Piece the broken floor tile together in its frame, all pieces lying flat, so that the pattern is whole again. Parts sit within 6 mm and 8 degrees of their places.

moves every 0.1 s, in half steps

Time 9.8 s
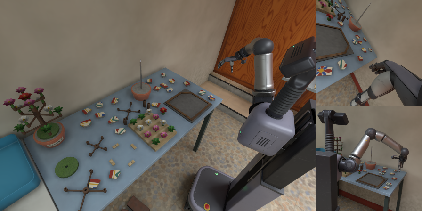C544 R635665518500600500412500548080t513490603i518589604m503590605r489590602e636590446

R500498498
Rm500499500
Ri498500500m500484499r500491501
Ri496500500m500463488r500464495
Ri496500500m501453468r502447472
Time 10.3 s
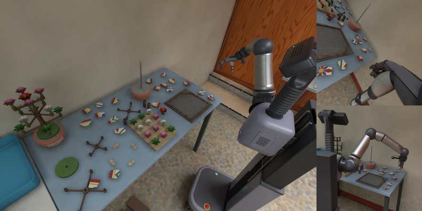C544 R635665518500600500412500548072t513490603i515589604m503561599r489564601e636590446

Ri497500500m502465463r502458456
Rm501485474r502482464
Rr501497483
Rm500499495r500499494
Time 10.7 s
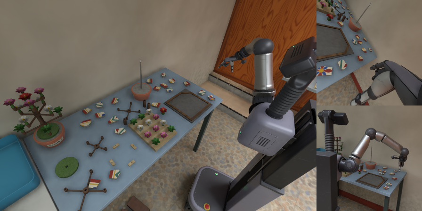C544 R635665518500600500412500548060t513489603i513589604m505536566r492534560e636590446

Rm500500496r500500495
hold
R502500500502502500500
R508502504502508500500
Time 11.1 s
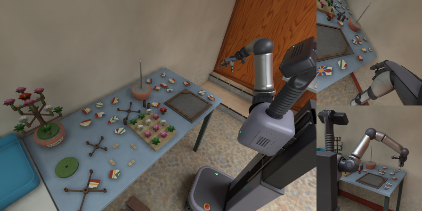C544 R635665518500600500413500549061t513489603i513589604m505537563r491534555e636590446

R519506509504514500500
R529510514506520500500
R541514518508526500500e520498503
R551516521510534499500e526498503
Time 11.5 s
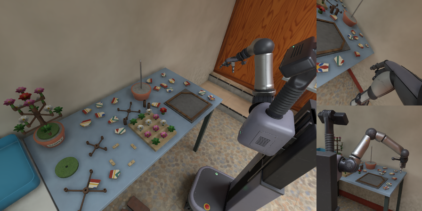C544 R640667521500600503419498558061t513489603i513589604m505537563r491534555e637590446

R563520521512540499500e530496502
R575526522512548497500e530498504
R587530521512554495500e532500506
R597536517512558493500e534502506
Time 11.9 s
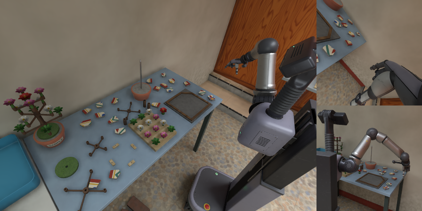C544 R652671525503600509436495577061t513489603i513589604m505537563r491534555e642590447

R607540512512562491500e534502508
R612546506509566487500e534504508
R614548500507566482500e535506510
R610550494505566476500e533508512
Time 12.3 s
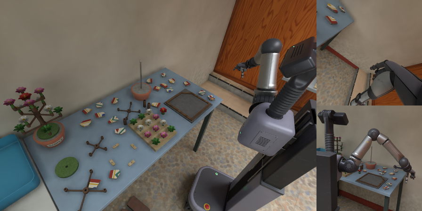C544 R670678526513599511466494594061t513489603i513589604m505537563r491534555e647590448

R600548492500560470500e527510515
R580544494496554464500e521514519
R554538497490546461500e511518523
R518534501480534459500e501520526
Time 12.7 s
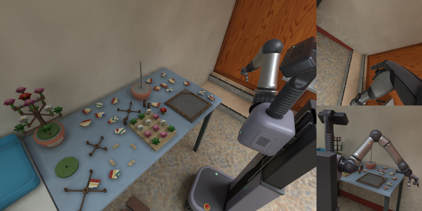C544 R683685525533594502493500600061t513489603i513589604m505537563r491534555e651592450

R478528503470522462500e494524528
R432528500456508468500e486526531
R389528488443494481500e480528531
R350528472430482496500e478528533
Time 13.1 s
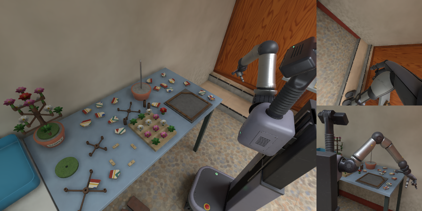C544 R674690525548585480500523597061t513489603i513589604m505537563r491534555e649596455

R315524450419468513500e478530531
R282518428408454531500e478532533
R252502404401436552500e480536533
R235482380396416572500e486542537
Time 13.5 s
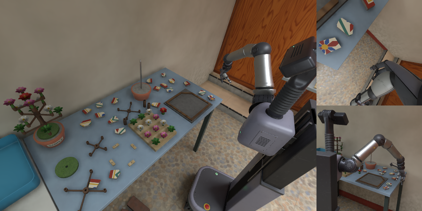C544 R640692514544576452471563572061t513489603i513589604m505537563r491534555e645600459

R240460368399400586500e494548540
R276448370411394589500
R329446385428398582500e521564547
R387458412450408567500e535572548
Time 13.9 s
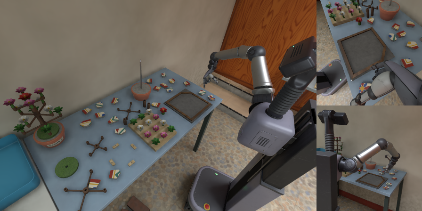C544 R605685494542569441419557509061t513489603i513589604m505537563r491534555e645608466

R433472442473420552500e549578545
R465482474492434542500e556582543
R484484499508446538500e562584537
R497480522518458535500e566586528
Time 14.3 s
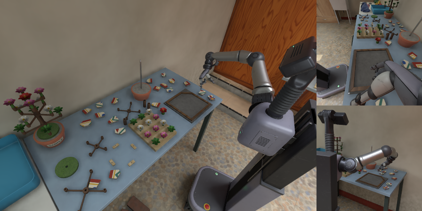C544 R599683490545576454411537474061t513489603i513589604m505537563r491534555e652620472

R510474541528470535500e567584522
R523468559532480532500e567584514
R538466572536492532500e570582506
R552470577534502530500e572582498
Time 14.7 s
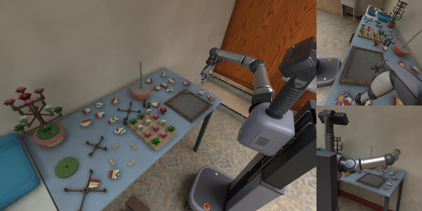C544 R602679500534590472408525469061t513489603i513589604m505537563r491534555e663633475

R566482576532512528500e574582492
R578500568526518527500
R589522555517524525500
R596538539511528525500e584590463
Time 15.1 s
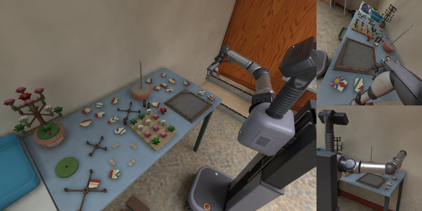C544 R614679511518597482403514481061t513489603i513589604m505537563r491534555e675646473

R602548524505530524500e589572451
R605548512503530520500e591552441
R606538504505530518500e589534437
R602524498507530514500e584518433
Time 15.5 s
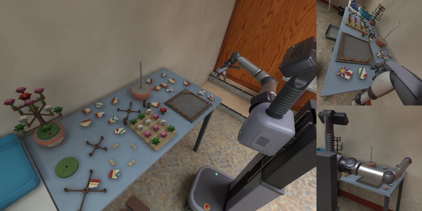C544 R629687513504598482400503497061t513489603i513589604m505537563r491534555e689657465

R600514496509528510500e576508434
R596504497510528505500e569494436
R592494497512526503500e561488439
R586488497512524501500e555482439
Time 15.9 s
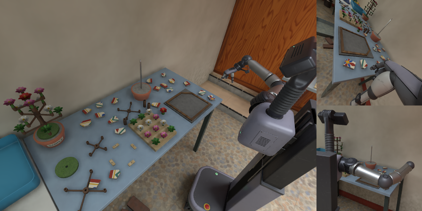C544 R645688513498599488401499512061t513489603i513589604m505537563r491534555e700657454

R580482496514520499500e547480443
R570478496514518497500e539476450
R560476495512516495500e532472458
R552476495510512495500e526474463
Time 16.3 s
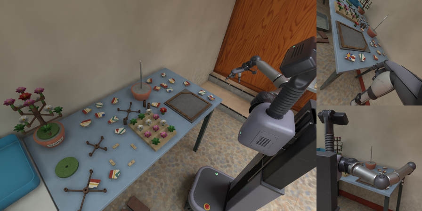C544 R656685512498600495402499522061t513489603i513589604m505537563r491534555e707654445

R542478496510510495500e520478469
R532480496508508496500e515486475
R522486497506506498500e509488485
R512490497
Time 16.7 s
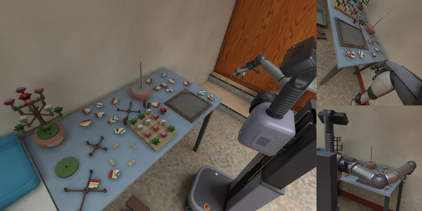C544 R661682512500600499404500526061t513489603i513589604m505537563r491534555e710651441

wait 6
R496498498
hold
hold
hold
